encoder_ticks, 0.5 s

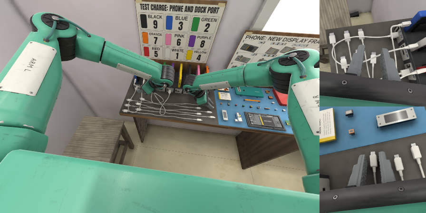R joints 90 13 -130 77 -98 92 -21, 623 -230 18, -4 -70 -71, -100 5 0, 22. L joints 98 17 -121 97 -109 99 -29, 605 179 120, 25 66 -71, 94 -35 0, 28. Torso joints 650. Base. Camera 130 10 631, 58 8 -81, 14 -99 0
3075,2199,569,2926,935,3097,1814,22,3161,2244,668,3157,806,3174,1717,28,650,0,0,2048

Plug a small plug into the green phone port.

3065,2204,582,2923,922,3105,1812,0,3162,2245,668,3157,806,3174,1717,28,650,0,0,2048
